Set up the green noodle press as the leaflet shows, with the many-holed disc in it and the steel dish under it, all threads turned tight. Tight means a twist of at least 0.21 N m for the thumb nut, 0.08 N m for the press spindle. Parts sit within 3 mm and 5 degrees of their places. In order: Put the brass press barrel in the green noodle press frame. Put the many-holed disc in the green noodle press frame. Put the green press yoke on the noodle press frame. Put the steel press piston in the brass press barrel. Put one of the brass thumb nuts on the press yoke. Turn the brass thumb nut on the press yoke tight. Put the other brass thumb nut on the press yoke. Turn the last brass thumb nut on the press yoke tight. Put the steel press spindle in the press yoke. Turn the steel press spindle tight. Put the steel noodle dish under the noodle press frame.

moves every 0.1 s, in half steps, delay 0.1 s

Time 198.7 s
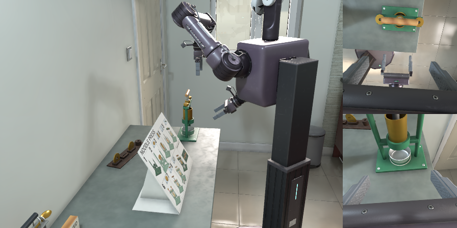C521 R556670685419557514517500598110e671595711 L535608689500600500520500598110e513526616

hold
hold
hold
hold
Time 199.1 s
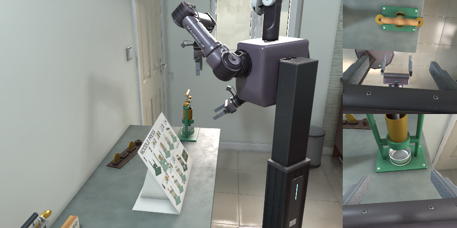C521 R556670685419557514517500598110e671595711 L534608689500600500520500598110e513526616

R501498498
hold
hold
hold
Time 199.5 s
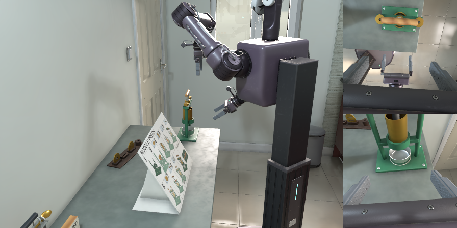C521 R556670685419557514517500598110e671595711 L534608689500600500520500598110e513526616

done
